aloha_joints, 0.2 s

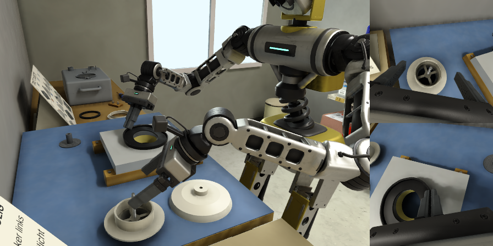R joints 25 42 -20 110 -131 76 4, 516 -238 101, 55 27 -79, 45 -90 0, 3. L joints 46 32 -42 90 -131 59 4, 609 126 116, 62 -41 -67, -55 -83 0, 110. Torso joints 442. Base. Camera 778 603 457, -46 -81 -37, -87 49 1
[0.802, 0.554, -0.741, 1.575, -2.286, 1.024, 0.071, 1.00, 0.440, 0.739, -0.349, 1.914, -2.283, 1.327, 0.068, 0.02, 0.442, 0.000, 0.000, 0.000]

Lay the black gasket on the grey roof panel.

[0.802, 0.554, -0.741, 1.575, -2.287, 1.024, 0.071, 1.00, 0.416, 0.738, -0.351, 1.887, -2.291, 1.286, 0.045, 0.00, 0.442, 0.000, 0.000, 0.000]
